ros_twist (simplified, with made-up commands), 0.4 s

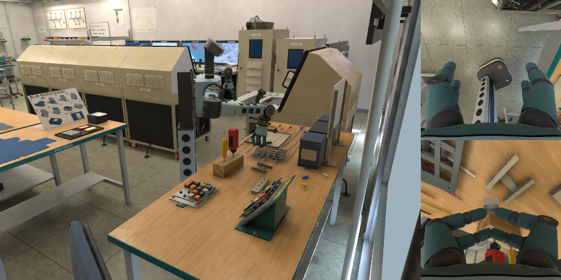R 304 -418 110, -20 -1 -98, 9 -100 -1, 11, tips 19 -13 109, 19 14 109, -19 6 108, -19 -5 108. L 202 471 197, 0 0 -100, 86 -50 0, 112, tips 19 66 131, 19 -66 131, -19 -66 131, -19 66 131. Base. Camera 56 -1888 703, 0 94 -35, 100 0 -1

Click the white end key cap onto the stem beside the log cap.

right_twist: {linear: {x: -0.131, y: -0.235, z: 0.002}, angular: {x: -0.02, y: 0.00, z: -0.38}}
right_gripper: {position: 0.000}
right_thumb: {thumb_x: 0.000, thumb_y: 0.000, thumb_z: 0.000}
right_index: {index_x: 0.000, index_y: 0.000, index_z: 0.000}
right_middle: {middle_x: 0.000, middle_y: 0.000, middle_z: 0.000}
right_ring: {ring_x: 0.000, ring_y: 0.000, ring_z: 0.000}
left_twist: {linear: {x: 0.000, y: 0.000, z: 0.000}, angular: {x: 0.00, y: 0.00, z: 0.00}}
left_gripper: {position: 0.112}
left_thumb: {thumb_x: 0.000, thumb_y: 0.000, thumb_z: 0.000}
left_index: {index_x: 0.000, index_y: 0.000, index_z: 0.000}
left_middle: {middle_x: 0.000, middle_y: 0.000, middle_z: 0.000}
left_ring: {ring_x: 0.000, ring_y: 0.000, ring_z: 0.000}
cmd_vel: {linear: {x: 0.000, y: 0.000}, angular: {z: 0.000}}
